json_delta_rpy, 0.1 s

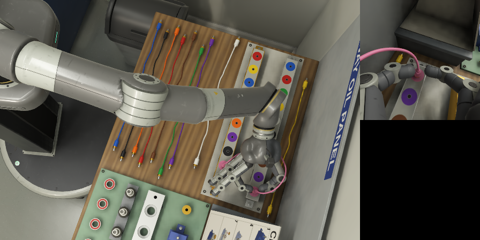R 752 -246 62, 2 -83 -56, -99 -8 7, 15, tips 0 -21 158, 30 124 157, 0 18 160, -30 124 158. Base. Camera 540 -367 1408, -2 23 -97, 100 9 0

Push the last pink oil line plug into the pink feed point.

{"arm": {"position": {"x": -0.5, "y": 10.0, "z": 10.5}}}
